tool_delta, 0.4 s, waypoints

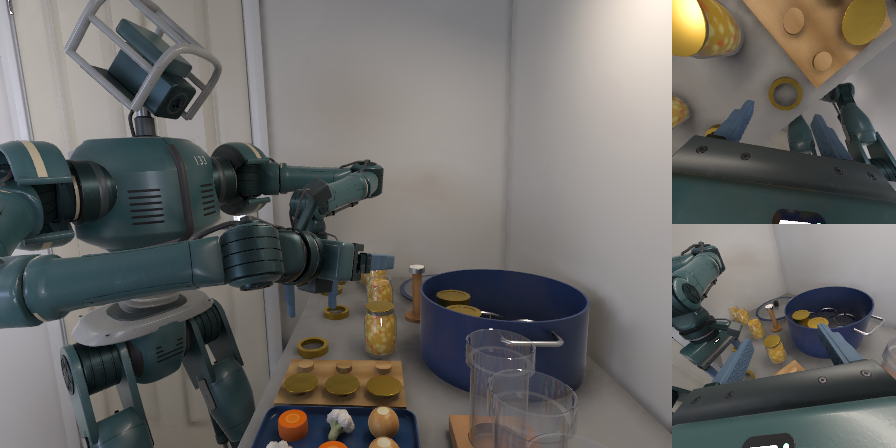R 27 149 571, 58 24 78, 80 0 -60, 90. L -61 296 762, -2 100 0, -89 -2 -45, 80. Base. Camera 392, -1 17 99, 100 4 0

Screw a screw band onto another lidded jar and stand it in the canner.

R500500500 L501501581500500500500 B500500500
